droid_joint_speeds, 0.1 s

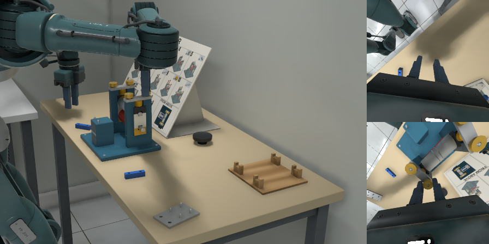R joints 84 42 -84 117 -93 95 -75, 391 -140 174, 0 -1 -100, 50 86 -1, 24. L joints 82 59 -114 137 -116 73 -148, 275 207 49, -1 0 -100, 77 64 -1, 30. Torso joints 431. Base. Camera -147 -1340 576, 45 82 -35, 88 -48 1

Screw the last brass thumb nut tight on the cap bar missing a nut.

[-0.05, 0.00, 0.06, 0.03, -0.05, 0.05, 2.22, 0.88, 0.00, 0.00, 0.00, 0.01, -0.01, 0.00, 0.01, 0.73, 0.001, 0.000, 0.000, 0.00]
